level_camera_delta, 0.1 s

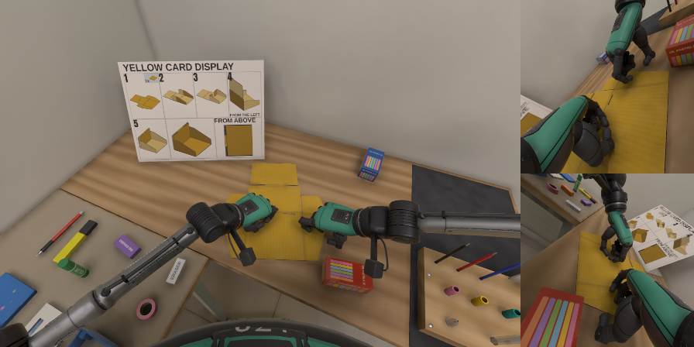R 151 567 249, -8 99 6, -86 -10 50, 26, tips 16 18 106, 16 75 107, 6 44 74, -10 40 66, -21 39 60. L 11 576 292, 16 98 14, -74 21 -64, 0, tips 17 -39 105, 19 -56 108, 6 -43 75, -10 -40 66, -21 -39 60. Base. Head 0 49. Camera 575, 0 78 63, 100 0 0

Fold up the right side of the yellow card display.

R502503503499499499501t500500500i500500500m500500500r500500500l500500500 L500512500500500499501t501502503i500500500m500500499r500500500l500500500 B500500500
